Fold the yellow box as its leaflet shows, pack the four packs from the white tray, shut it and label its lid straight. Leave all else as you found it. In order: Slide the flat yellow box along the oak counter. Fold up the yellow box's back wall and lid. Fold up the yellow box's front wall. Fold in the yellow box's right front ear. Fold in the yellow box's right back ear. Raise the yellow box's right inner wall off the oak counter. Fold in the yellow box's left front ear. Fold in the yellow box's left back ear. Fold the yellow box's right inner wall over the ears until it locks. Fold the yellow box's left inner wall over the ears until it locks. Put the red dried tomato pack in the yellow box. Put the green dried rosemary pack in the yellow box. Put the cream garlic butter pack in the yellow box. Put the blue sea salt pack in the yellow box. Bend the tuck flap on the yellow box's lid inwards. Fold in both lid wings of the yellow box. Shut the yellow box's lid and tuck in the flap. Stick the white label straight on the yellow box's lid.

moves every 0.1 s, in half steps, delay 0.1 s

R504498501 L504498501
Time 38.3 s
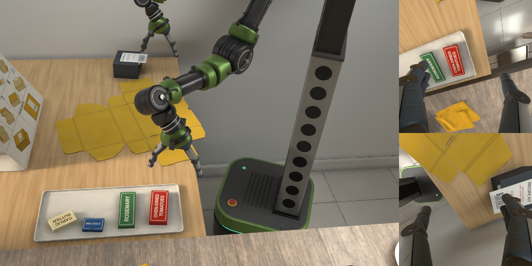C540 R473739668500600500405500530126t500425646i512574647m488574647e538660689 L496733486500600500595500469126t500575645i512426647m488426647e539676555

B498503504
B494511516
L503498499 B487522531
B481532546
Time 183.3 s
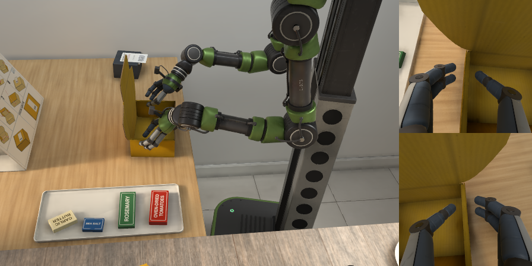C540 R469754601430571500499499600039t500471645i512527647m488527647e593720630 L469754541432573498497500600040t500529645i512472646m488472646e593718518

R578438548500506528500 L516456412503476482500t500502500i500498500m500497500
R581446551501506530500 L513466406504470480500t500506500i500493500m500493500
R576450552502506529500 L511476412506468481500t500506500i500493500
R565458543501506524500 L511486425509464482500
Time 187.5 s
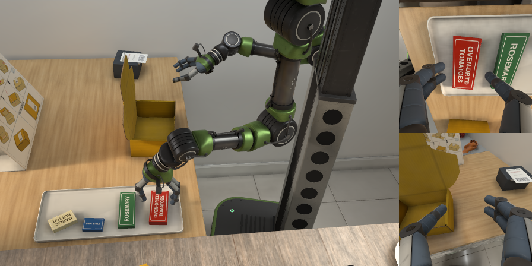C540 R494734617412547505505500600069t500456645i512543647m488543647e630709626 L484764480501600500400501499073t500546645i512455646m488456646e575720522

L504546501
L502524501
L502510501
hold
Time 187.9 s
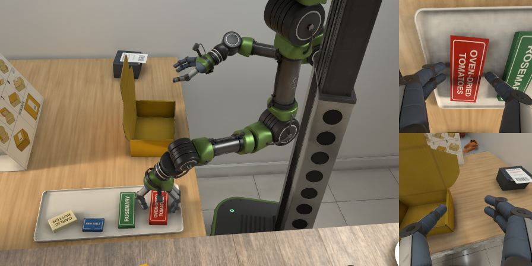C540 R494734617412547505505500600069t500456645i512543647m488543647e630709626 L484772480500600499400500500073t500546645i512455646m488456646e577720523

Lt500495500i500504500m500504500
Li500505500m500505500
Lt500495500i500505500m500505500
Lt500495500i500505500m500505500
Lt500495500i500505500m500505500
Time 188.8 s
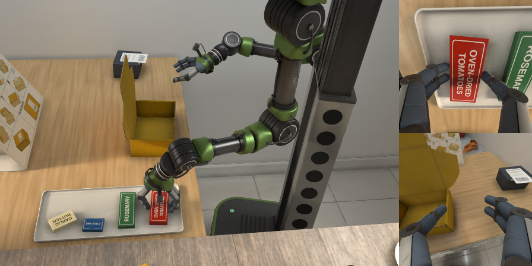C540 R494734617412547505505500600069t500456645i512543647m488543647e630709626 L484772480500600499400500499058t500537645i512462646m488463646e577720523

Lt500501500i500505500m500500501
Lt500498500i500501500m500502500
Lt500494499i500503500m500504500
Lt500489498i500505499m500506499
Lt500490498
Li500507499m500508499
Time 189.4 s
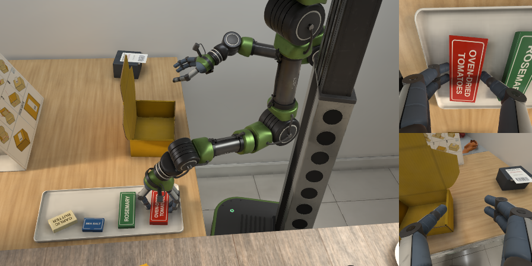C540 R494734617412547505505500600069t500456645i512543647m488543647e630709626 L484772480500600499400500500051t500533645i512465646m488465646e577720523

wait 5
L500468500
L500438500
L499412502
L501410509502502501500
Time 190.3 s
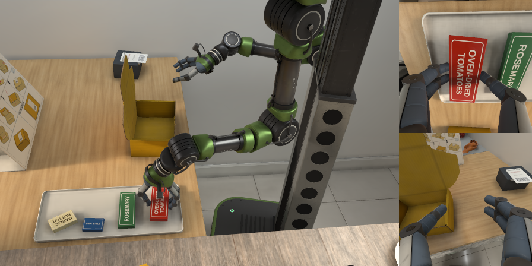C540 R494734617412547505505500600069t500456645i512543647m488543647e630709626 L484766480500600499400500500051t500533645i512465646m488465646e577720523

L500416522500508500500
L498430538500514500500
L493446562500522500500
L491460582500530500500
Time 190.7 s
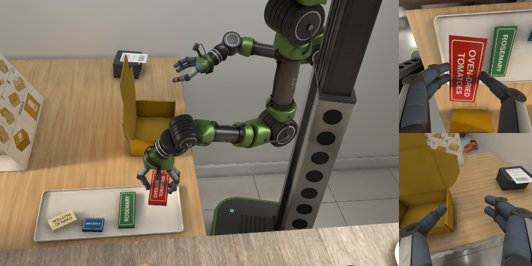C540 R494734617412547505505500600069t500456645i512543647m488543647e630709626 L484752485500600499400500505051t500533645i512465646m488465646e575720522

L487474603500538500500
L487484615500542500500
L487490624503540499500
L488494629503538499500
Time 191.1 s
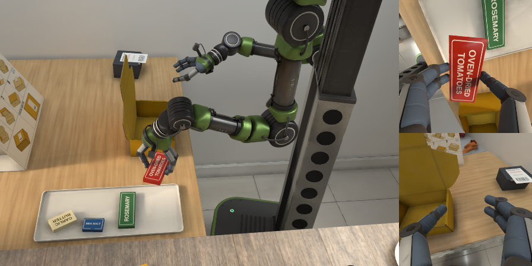C540 R494734617412547505506500600069t500456645i512543647m488543647e630709626 L481747503500600499404500527051t500533645i512465646m488465646e576720521

L486498634502534501500
L484500638502532501500
L485502640502530501500
L485504640502530501500
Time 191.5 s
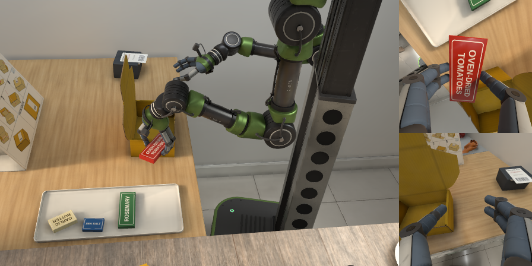C540 R494734617412547505506500600069t500456645i512543647m488543647e630709626 L479747526500600499412500547051t500533645i512465646m488465646e576720520

L485504640502528501500
L485506640502528501500
L486510634502526501500
L487516624503524499500
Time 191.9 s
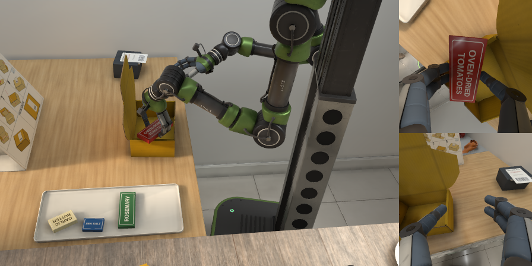C540 R494734617412547505506500600069t500456645i512543647m488543647e630709626 L476748551500600499421500562051t500533645i512465646m488465646e570720520

L489528603503520499500
L490542580502516501500
L493562549502510501500
L496574526502506501500
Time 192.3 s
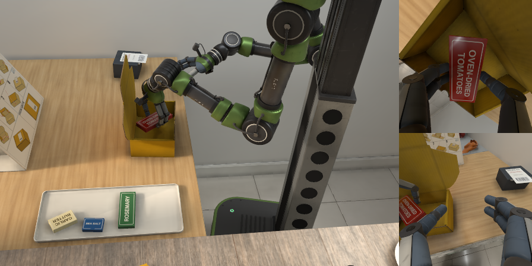C540 R493734617412547505506500600069t500456645i512543647m488543647e630709626 L474754569500600499429501571051t500533645i512465646m488465646e563720523

L498580510
L499578502
L500564500
L501548498t500494499i500505499m500506499
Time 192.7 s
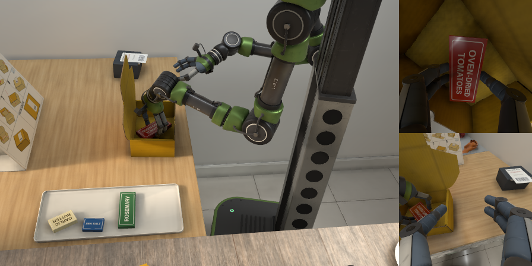C540 R494734617412547505505500600069t500456645i512543647m488543647e630709626 L473768571500600499431501572051t500533645i512465646m488465646e563720523

L501526498t500498500i500502500m500502500
Lt500501500i500499500m500499500
Lt500502500i500498500m500498500
Lt500503500i500496500m500496500
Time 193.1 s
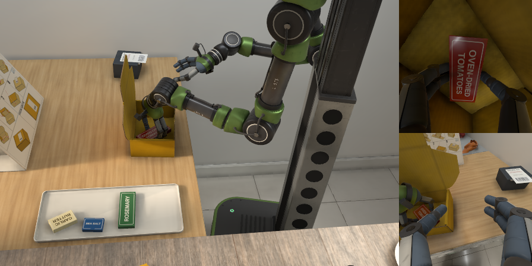C540 R494734617412547505505500600069t500456645i512543647m488543647e630709626 L473772571500600500431500572053t500534645i512464646m488465646e563720523

Lt500503500i500496500m500496500
Lt500503500i500496500m500496500
Lt500503500i500496501m500496501
Lt500503500i500496501m500496501
Li500496501m500496501
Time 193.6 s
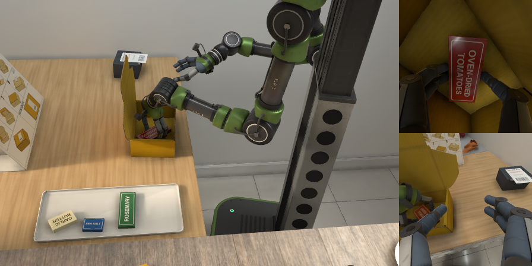C540 R494734617412547505505500600069t500456645i512543647m488543647e630709626 L473772571500600500431500572058t500537645i512462646m488462646e563720523

Lt500501500
Lt500499500i500497500m500497500
Lt500499500i500497500m500497500
hold
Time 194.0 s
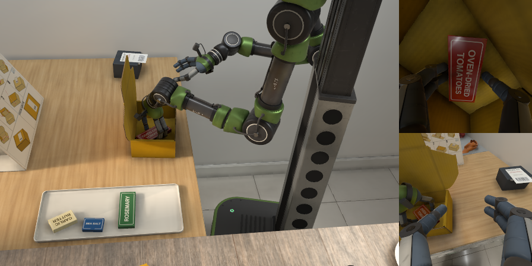C540 R494734617412547505505500600069t500456645i512543647m488543647e630709626 L473772571500600499431500572062t500539645i512460646m488460646e563720523

hold
hold
Li500499501m500499501
L503484499i500500501m500500501
L504448500
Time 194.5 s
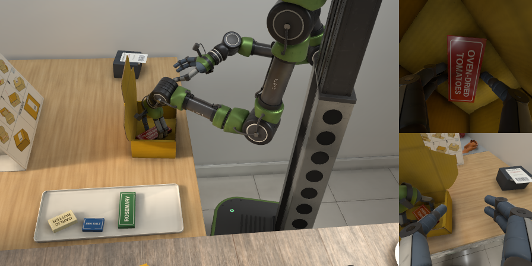C540 R494734617412547505505500600069t500456645i512543647m488543647e630709626 L473772571500600499431500572062t500538645i512458646m488458646e563720523

L504412495t500502500i500502500m500502500
L506396490500498500500i500503500m500503500
L509404471500494500500t500502501
L512422449500488500500
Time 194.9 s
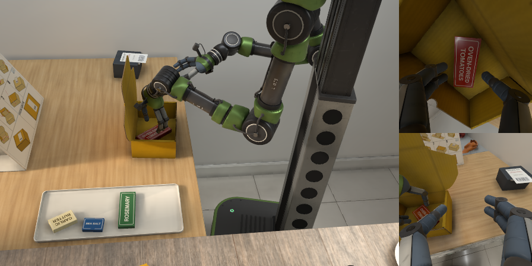C540 R493734617412547505505500600069t500456645i512543647m488543647e630709626 L473758570500600500430500572062t500539645i512460647m488460647e563720523

L514444417500484500500
L515464387500478500500
L517480365500474500500
L519488350498470499500
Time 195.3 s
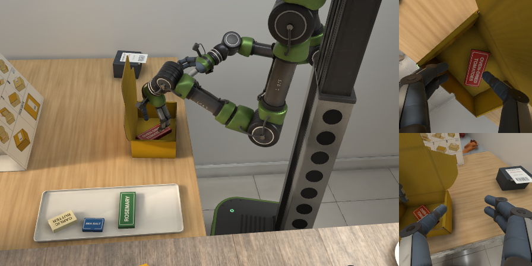C540 R493734617412547505505500600069t500456645i512543647m488543647e630709626 L475748555500600500423499564062t500540646i512461647m488461647e567720521

L518492346498468499500
L516494347498468499500
L508498350498466499500t500503500i500498500m500498500
L498502353498466499500
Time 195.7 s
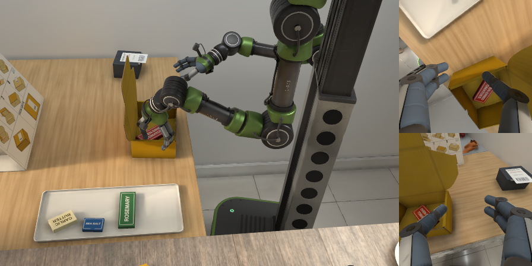C540 R494734617412547505505500600069t500456645i512543647m488543647e630709626 L478747528500600501412500548062t500540646i512461647m488461647e574720520

L483506358498462499500
L468510365497460501500
L451516373497458501500
L438520379497456501500
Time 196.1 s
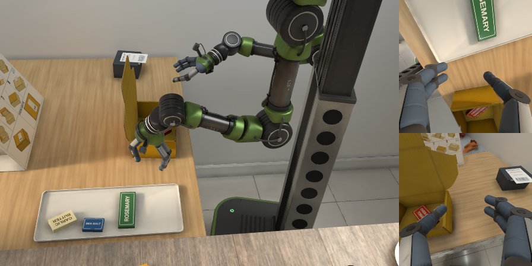C540 R494734617412547505505500600069t500456645i512543647m488543647e630709626 L475748503500600501403500526066t500543646i512459647m488459647e572720520

L430522384498454499500
L425524386498452499500
L438520407497460501500
L462512444
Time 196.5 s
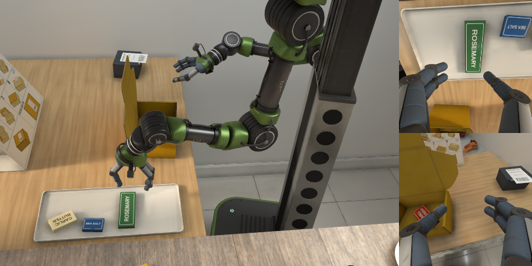C540 R494734617412547505505500600069t500456645i512543647m488543647e630709626 L463752483501600500400501498067t500543646i512459647m488459647e559719515

hold
hold
hold
L501498503500500500500
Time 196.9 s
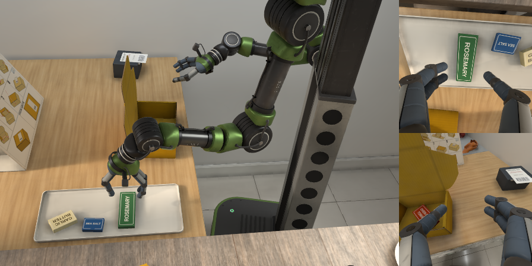C540 R494734617412547505505500600069t500456645i512543647m488543647e630709626 L459753478500600500400500492067t500543646i512459647m488459647e554718512

L500498500
hold
hold
hold
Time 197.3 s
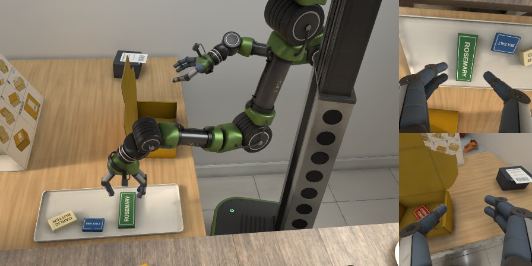C540 R493734617412547505505500600069t500456645i512543647m488543647e630709626 L459753478500600500400500492067t500543646i512459647m488459647e554718512

hold
L504496501
hold
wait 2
L502532501
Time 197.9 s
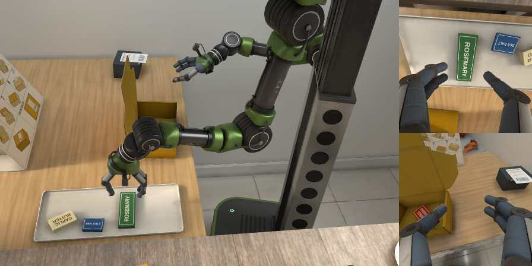C540 R493734617412547505505500600069t500456645i512543647m488543647e630709626 L459753478500600500400500492067t500543646i512459647m488459647e554718512

L502564501
L504586501
L504582501
L502564501
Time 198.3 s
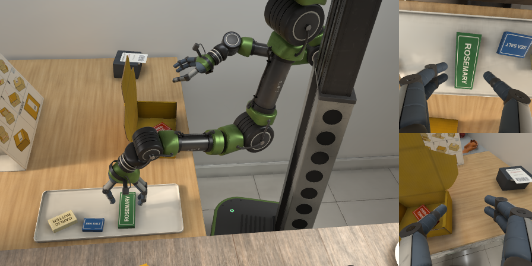C540 R493734617412547505505500600069t500456645i512543647m488543647e630709626 L459764478500600500400500492067t500543646i512459647m488459647e555719513

L502546501
L502524501
hold
hold
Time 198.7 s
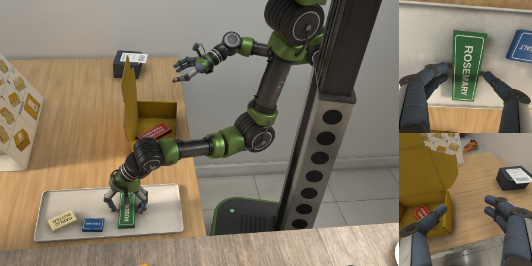C540 R493734617412547505505500600069t500456645i512543647m488543647e630709626 L459772478500600500400500492067t500543646i512459647m488459647e556719513

Lt500496500i500504500m500504500
Lt500495500i500505500m500505500
Lt500495500
Lt500495500i500505500m500505500
Lt500495500i500505500m500505500
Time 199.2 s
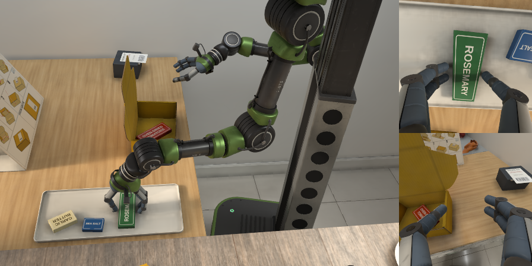C540 R494734617412547505505500600069t500456645i512543647m488543647e630709626 L460772478500600500400500492060t500539646i512462647m488462647e556719513

Lt500495500i500505500m500505500
Lt500495500i500505500m500505500
Lt500495500i500505500m500505500
Lt500494500i500505500m500505500
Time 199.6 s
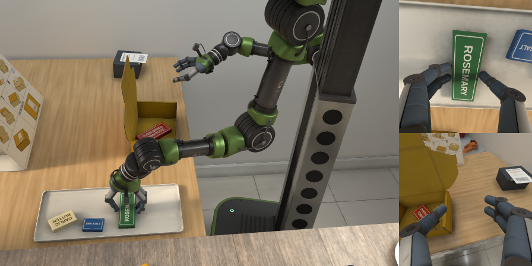C540 R494734617412547505505500600069t500456645i512543647m488543647e630709626 L459771478500600500400500492050t500533646i512466647m488467647e556719513

Lt500499500i500501500m500501500
Lt500496498i500503499m500503499
Lt500492498i500506499m500506499
Lt500490498i500507499m500507499
Lm500507499
Li500507499m500508499
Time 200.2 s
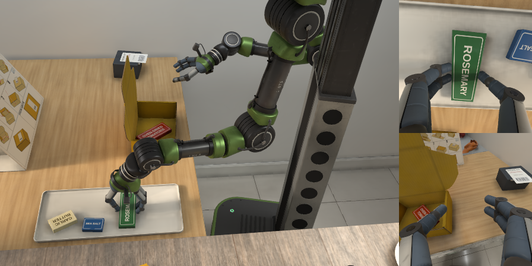C540 R494734617412547505505500600069t500456645i512543647m488543647e630709626 L459772478500600500400500492045t500530645i512468647m488468647e556719513

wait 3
L502468501
L502436501
L502412501
L506410507500502500500
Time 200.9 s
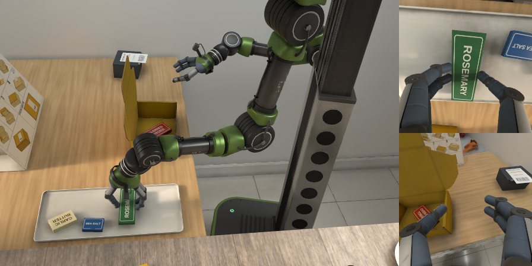C540 R493734617412547505505500600069t500456645i512543647m488543647e630709626 L459765478500600500400500492045t500530645i512468647m488468647e556719513

L514418519500508500500
L523430533500514500500
L537448553500524500500
L548462573500532500500
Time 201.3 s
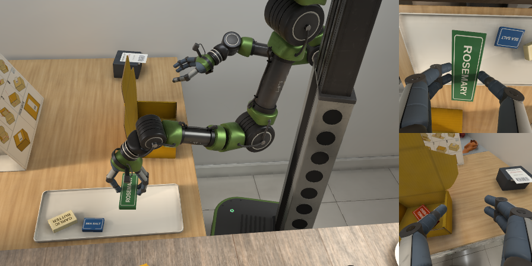C540 R493734617412547505505500600069t500456645i512543647m488543647e630709626 L462752482500600499400500497045t500531645i512468647m488468647e556719514

L559474590503538499500
L561482602503542499500
L558490609500542500500
L549494616500542500500
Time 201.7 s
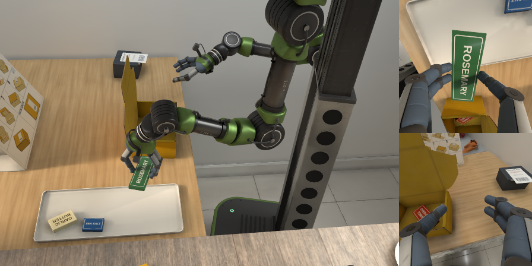C540 R494734617412547505506500600069t500456645i512543647m488543647e630709626 L471747498500600500402500520045t500531645i512468647m488468647e565720518

L536496622500538500500
L523498627503536499500
L510500631503534499500
L502504636503532499500
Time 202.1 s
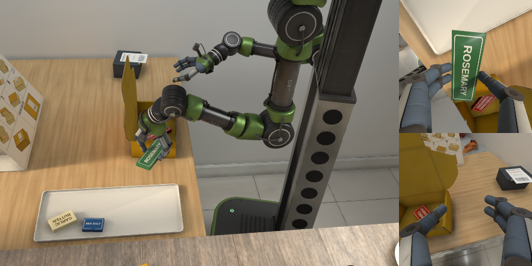C540 R494734617412547505506500600069t500456645i512543647m488543647e630709626 L477747519500600499410500543045t500531645i512468647m488468647e574720520

L496504640502528501500
L493504643502528501500
L491504643502528501500
L490506640502528501500
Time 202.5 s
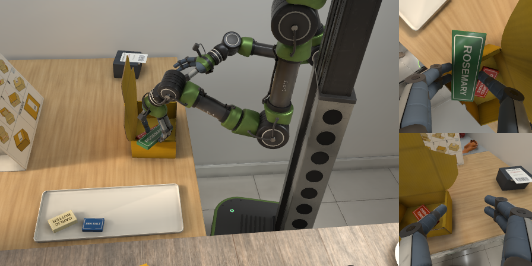C540 R494734617412547505506500600069t500456645i512543647m488543647e630709626 L477747544500600499419500559045t500531645i512468647m488468647e572720520

L491514626503524499500
L492528607503520499500
L493546577502514501500
L493562549502510501500
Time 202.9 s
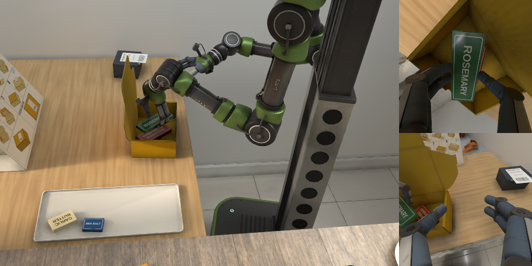C540 R494734617412547505506500600069t500456645i512543647m488543647e630709626 L475751565500600500428500570045t500531645i512468647m488468647e565720522

L496574522
L497576507
L500566500
L501548498t500494499i500506499m500506499
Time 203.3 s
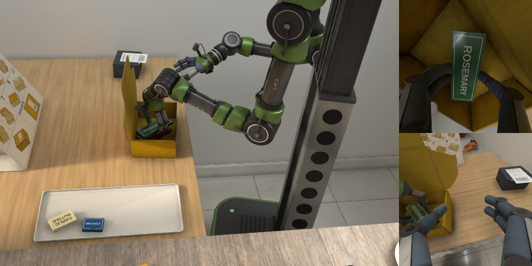C540 R494734617412547505505500600069t500456645i512543647m488543647e630709626 L474764570500600500431500572045t500531645i512468647m488468647e564720523

L503528499t500498500i500502500m500502500
Lt500501500i500499500m500499500
Lt500502500i500498500m500498500
Lt500503500i500496500m500497500
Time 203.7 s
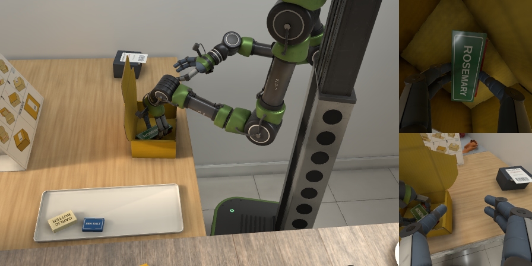C540 R494734617412547505505500600069t500456645i512543647m488543647e630709626 L474768570500600500431500572047t500532645i512467647m488467647e565720522

Lt500503500m500497500
Lt500503500m500497500
Lt500504500i500499500m500499500
hold
hold
Lt500502500
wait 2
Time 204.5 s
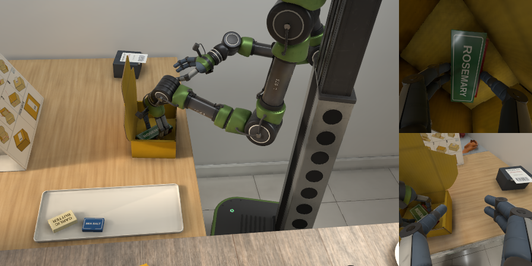C540 R494734617412547505505500600069t500456645i512543647m488543647e630709626 L474769570500600500431500572055t500537645i512464647m488464647e565720522

Lt500499500
hold
L501500498
Lt500499500
hold
Lt500498500
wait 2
L503462499
L503426497
L504404491500498500500t500501500
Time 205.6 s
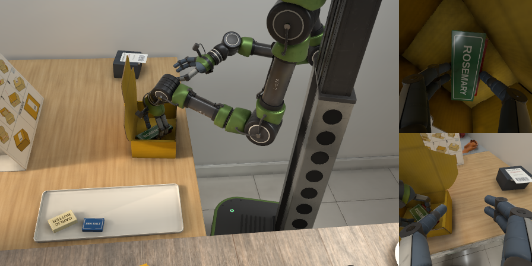C540 R493734617412547505505500600069t500456645i512543647m488543647e630709626 L474766570500600500431500572054t500535645i512464647m488464647e565720522

L507410477500494500500
L509428450500490500500
L509446422500484500500
L509466390498478499500
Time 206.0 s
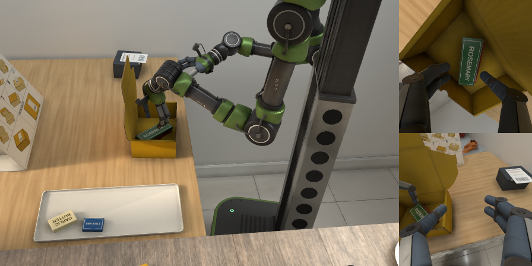C540 R494734617412547505505500600069t500456645i512543647m488543647e630709626 L475751564499600501428499569055t500536645i512464647m488464647e564720522

L511480369498474499500
L509490357498472499500
L508494355500474500500
L500496358497476501500
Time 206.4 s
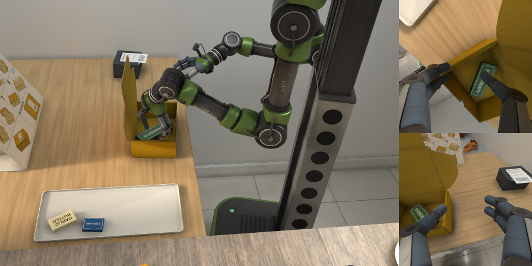C540 R494734617412547505505500600069t500456645i512543647m488543647e630709626 L476747542500600500418500557055t500536645i512464647m488464647e571720520

L490498363497480503500t500504500i500497500m500497500
L476500370494486504500
L463500378494492504500i500497500m500497500
L447502384491500505500
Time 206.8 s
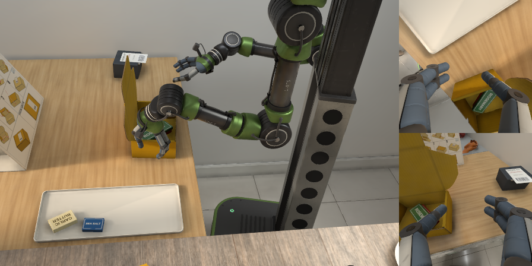C540 R494734617412547505505500600069t500456645i512543647m488543647e630709626 L474747518498600499412499548060t500539645i512462647m488462647e572720520

L434504390491506505500
L420506399490512509500
L408506407489518511500
L395508413487524510500
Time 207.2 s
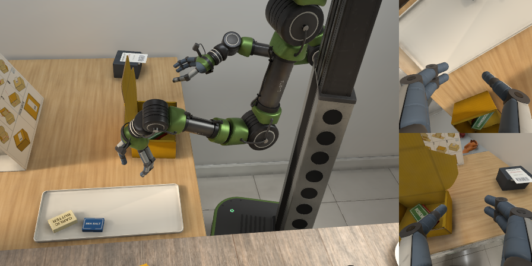C540 R494734617412547505505500600069t500456645i512543647m488543647e630709626 L462748498495600495414498551061t500540645i512461647m488461647e560720517

L386508418487528510500
L381508420487530512500
L381508420487530512500
L381508420486530514500
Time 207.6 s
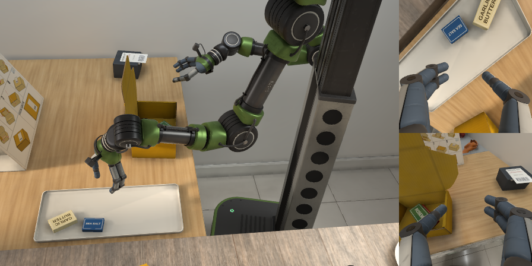C540 R493734617412547505505500600069t500456645i512543647m488543647e630709626 L441750483487599489424498565062t500540645i512461647m488461647e542715509

L380508422486532514500
L380508422484532513500
L387506427487530512500
L421504449490520509500
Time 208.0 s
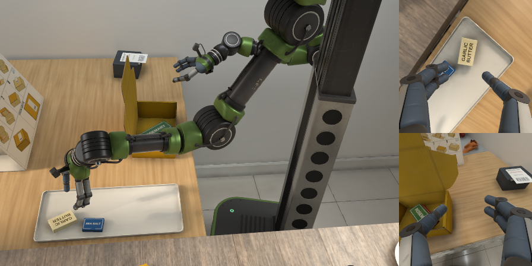C540 R493734617412547505505500600069t500456645i512543647m488543647e630709626 L419752469478596484438499579062t500540645i512461647m488461647e524705499

hold
hold
hold
hold
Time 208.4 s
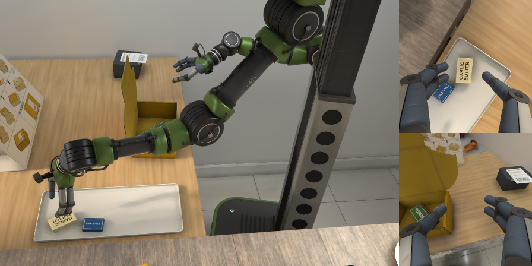C540 R493734616412547505505500600069t500456645i512543647m488543647e630709626 L411753464474595483444500583062t500540645i512461647m488461647e515697494

hold
hold
hold
L501498503
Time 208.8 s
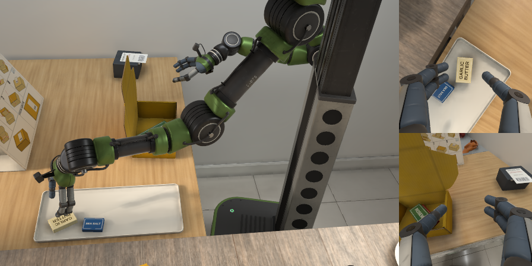C540 R493734617412547505505500600069t500456645i512543647m488543647e630709626 L411752464474595482444500583062t500540645i512461647m488461647e515697494

hold
hold
L508538501
L513576501
L514594501501498498500
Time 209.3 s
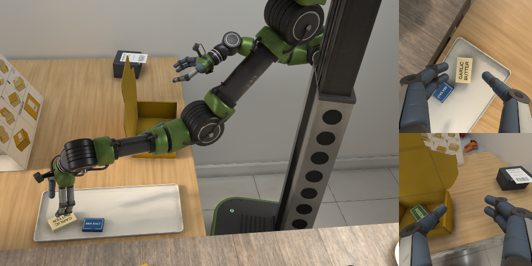C540 R494734617412547505505500600069t500456645i512543647m488543647e630709626 L411753464474595482444500583062t500540645i512461647m488461647e515697495

L508578501
L504552501
L504532501
L504516501
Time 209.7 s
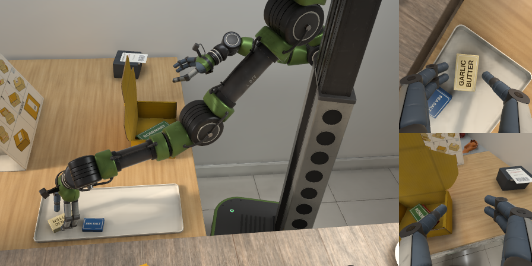C540 R493734617412547505505500600069t500456645i512543647m488543647e630709626 L413768464475595483443500582062t500540645i512461647m488461647e514696494

hold
hold
Lt500496500i500504500m500504500
Lt500495500i500505500m500505500
